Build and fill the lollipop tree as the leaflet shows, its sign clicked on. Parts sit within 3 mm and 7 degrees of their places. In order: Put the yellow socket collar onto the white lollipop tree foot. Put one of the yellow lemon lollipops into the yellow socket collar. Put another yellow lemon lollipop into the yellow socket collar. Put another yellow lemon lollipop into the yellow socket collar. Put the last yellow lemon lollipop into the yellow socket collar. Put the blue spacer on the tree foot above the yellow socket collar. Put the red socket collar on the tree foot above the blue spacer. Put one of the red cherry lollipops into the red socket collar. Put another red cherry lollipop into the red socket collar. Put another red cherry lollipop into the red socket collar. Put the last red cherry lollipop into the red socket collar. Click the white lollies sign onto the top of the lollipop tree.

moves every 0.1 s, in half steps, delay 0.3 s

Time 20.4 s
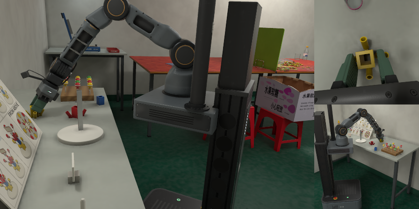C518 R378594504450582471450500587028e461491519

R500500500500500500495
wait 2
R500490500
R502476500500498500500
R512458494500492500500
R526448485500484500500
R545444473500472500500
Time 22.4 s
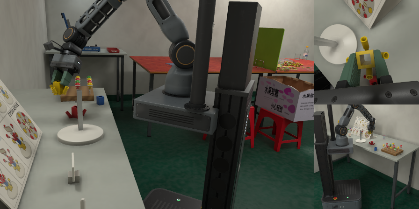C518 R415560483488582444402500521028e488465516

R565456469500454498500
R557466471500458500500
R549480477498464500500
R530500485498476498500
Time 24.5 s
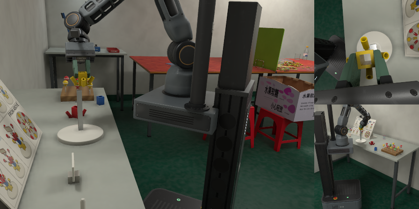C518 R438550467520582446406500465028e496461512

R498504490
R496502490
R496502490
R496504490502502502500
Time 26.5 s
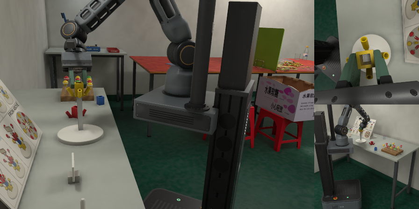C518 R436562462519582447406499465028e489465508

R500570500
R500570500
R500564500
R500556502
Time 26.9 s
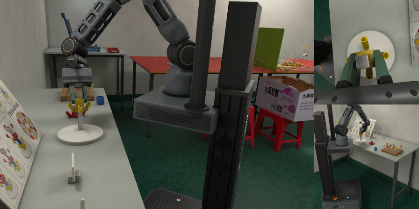C518 R436577462520582447406500465028e481471506

R502540500
R500526500
R500512500
hold
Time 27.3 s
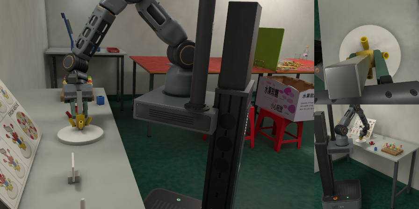C518 R436587462519582447406500465028e474477504

hold
R500500500500500500512
hold
hold
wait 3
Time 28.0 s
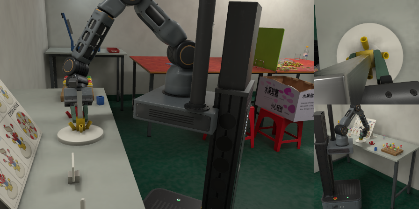C518 R436588462519582447406499465028e474478503

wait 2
R498490508
R496480518500502500500
R489468536500508500500
R485462556502516500500
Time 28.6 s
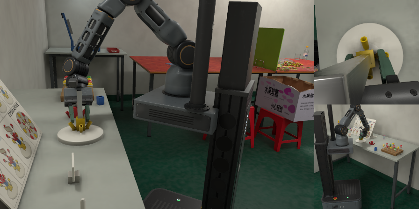C518 R436588462519582447406499465040e474478504

R482470578502530500500
R482482594504542500500
R480488602504548500500
R478486604504550500500
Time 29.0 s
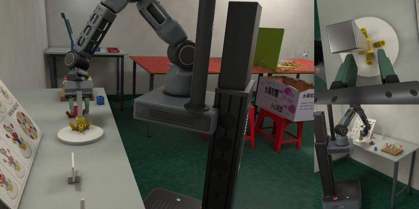C518 R434581471514583446404499473040e478472511

R478488604506550500500
R480488604506550498500
R480488606504550498500
R478488608504550498500
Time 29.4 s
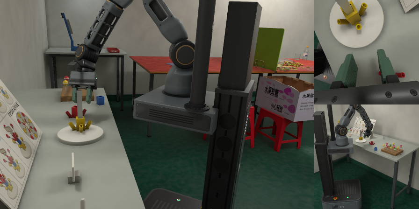C518 R429578493495584446400500509040e483468521

R480488606504550498500
R480488608506550498500
R480488610504550498500
R477486614504550498500
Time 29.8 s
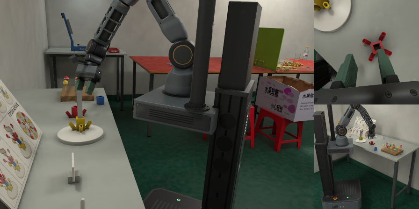C518 R425576516477586453410500544040e487466530

R477486616504550496500
R477486618504550496500
R479488616504548496500
R482490612504546496500
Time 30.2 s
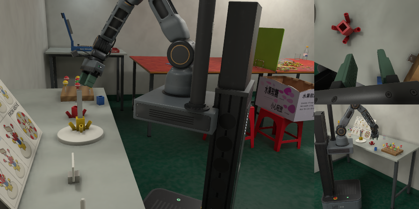C518 R421573540464587466432500573040e490465536

R484498598502540496500
R486508578502532496500
R491516548502518498500
R496522520502508500500
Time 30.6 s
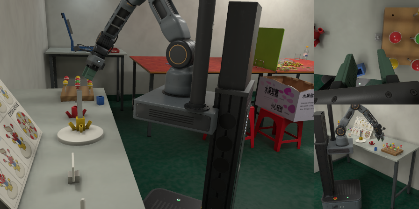C518 R416570566457589483464500593040e490467543

R498516506
R500506502500502500500
hold
hold
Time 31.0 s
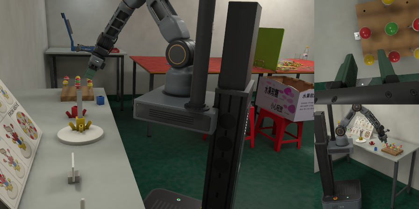C518 R415574572457589488472500596040e488470546

R498510498
R498522498
R496540498
R496548498
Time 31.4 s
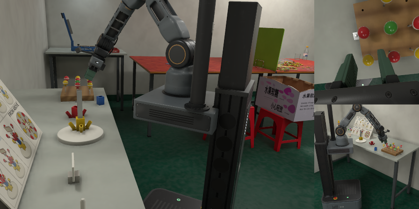C518 R415575572456589488473500596040e487470546

R498542500
R500528500
R500514500
hold
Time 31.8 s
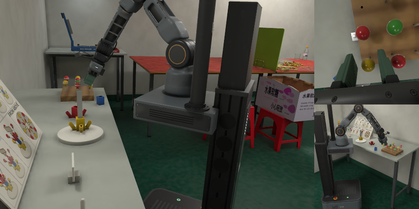C518 R414583572457589488473500596040e483475549

hold
hold
R500500500500500500483
hold
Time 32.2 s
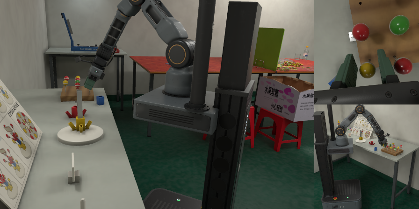C518 R414585572457589488473500596040e482476549

hold
hold
hold
hold
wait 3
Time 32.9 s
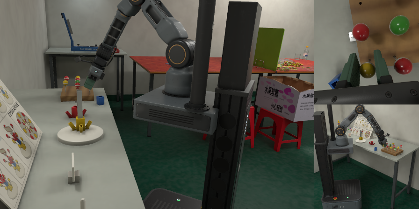C518 R414585572457589488473500596025e482476549

hold
R500488500
R500472500
R500454498
R500446488500498498500
R499454454498492494500
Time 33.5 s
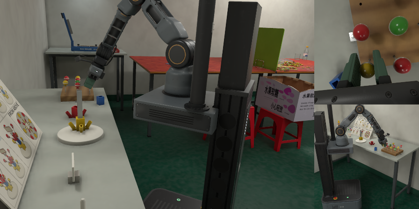C518 R414583572456589488473500596025e483474549

R500472414498488488500
R499486384498484484500
R499492370498482482500
R499496366496480482500
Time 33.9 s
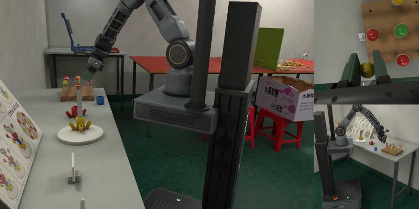C518 R414574563461591485468502595025e487469542

R501496366498478482500
R501496364498478482500
R499494366498478482500
R499496366498478482500
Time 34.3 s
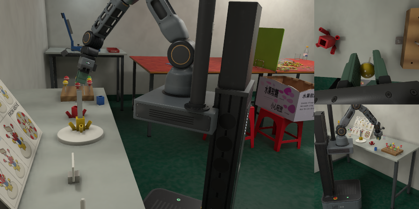C518 R414572531478595479454508588025e486467530

R499496364500478482500
R499496364500478482500
R497496368502480482500
R497496368502480482500
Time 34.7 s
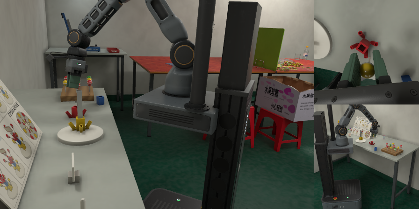C518 R414571505492597478444514581025e483468519

R497494366502482482500
R497494368502484482500
R499496376502486484500
R506508394502488486500
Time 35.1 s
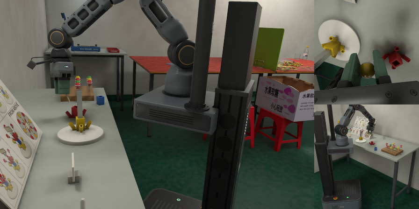C518 R414570473510598481434521572025e477474506

R512520420500490488500
R515526458
R512524486
R508512500500500500500
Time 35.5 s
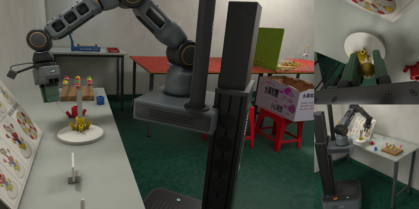C518 R415572454520597484431526568025e473483494

hold
hold
R500500500
hold
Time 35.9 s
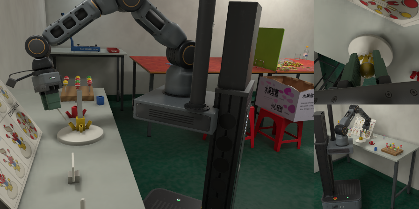C518 R417575452521596484431526567025e472484493

R504504500500500498500
R506506502500500494500
R508508502500502494500
R508508502502502494500
R508508502
R506510502
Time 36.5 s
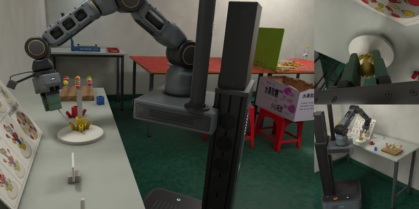C518 R418576453524596484432528567025e472485493

R506510502
R506510502
R506508502
R506508502
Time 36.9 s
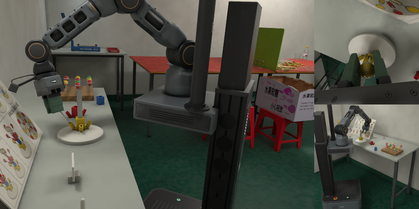C518 R420579453525596485432529568025e471485493

R506508502
R506510502
R506510502
R504508502
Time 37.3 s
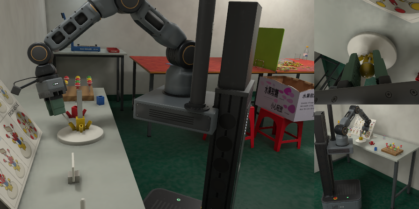C518 R421580453525596485432529568025e471485492

R502504502
hold
hold
hold
